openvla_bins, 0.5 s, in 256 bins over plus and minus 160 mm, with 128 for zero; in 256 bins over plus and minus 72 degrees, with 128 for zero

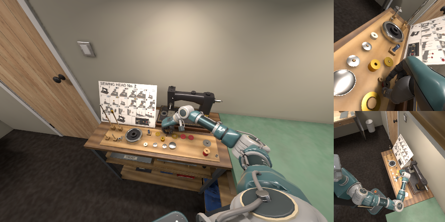R 4 145 756, 0 72 69, -99 -10 11, 8, tips 15 30 124, 16 61 126, 6 44 70, -10 40 62, -21 40 56. Base. Head -21 44. Camera 653, 0 -72 -69

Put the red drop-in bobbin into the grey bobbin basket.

131 117 114 130 128 130 0 128 128 128 128 128 128 128 128 126 128 128 127 128 129 126 128 128 128 128 128
